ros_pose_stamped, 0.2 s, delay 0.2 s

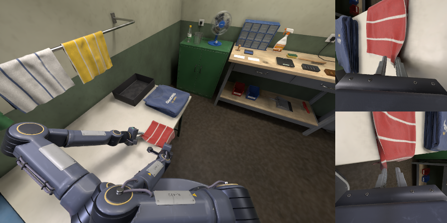R 381 6 835, 68 -11 -72, 66 -33 67, 22. L 474 190 836, 49 -48 -73, -66 34 -67, 22. Base. Head 0 49. Camera 50 2 1580, 66 0 -75, 0 -100 0
right_pose: {position: {x: 0.3807, y: 0.0059, z: 0.8353}, orientation: {x: 0.770, y: 0.518, z: 0.271, w: 0.253}}
right_gripper: {position: 0.0220}
left_pose: {position: {x: 0.4739, y: 0.1896, z: 0.8359}, orientation: {x: -0.452, y: 0.812, z: -0.354, w: 0.104}}
left_gripper: {position: 0.0220}
base: {forward: 0.0000, left: 0.0000, turn_left: 0.000}
head: {pan: -0.001, tilt: 0.851}

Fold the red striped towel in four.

right_pose: {position: {x: 0.3749, y: 0.0087, z: 0.8366}, orientation: {x: 0.772, y: 0.520, z: 0.267, w: 0.251}}
right_gripper: {position: 0.0260}
left_pose: {position: {x: 0.4690, y: 0.1914, z: 0.8379}, orientation: {x: -0.452, y: 0.812, z: -0.355, w: 0.103}}
left_gripper: {position: 0.0260}
base: {forward: 0.0000, left: 0.0001, turn_left: 0.000}
head: {pan: 0.001, tilt: 0.851}
